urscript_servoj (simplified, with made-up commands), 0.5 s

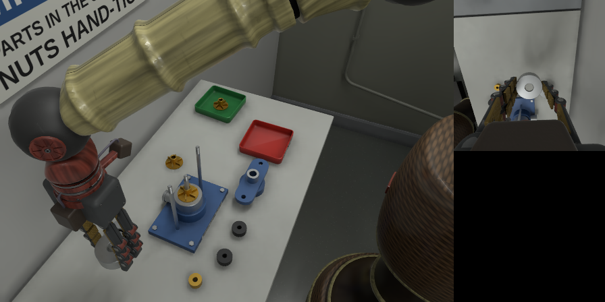R joints -47 44 19 55 0 62 -53, 550 567 127, 0 0 -100, 98 18 0, 58. Torso joints 261. Camera 229 692 670, 39 -56 -73, -82 -57 0
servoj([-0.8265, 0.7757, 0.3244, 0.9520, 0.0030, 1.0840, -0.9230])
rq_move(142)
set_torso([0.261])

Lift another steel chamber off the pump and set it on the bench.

servoj([-0.8251, 0.8670, 0.3726, 0.9358, 0.0069, 0.9503, -0.9264])
rq_move(152)
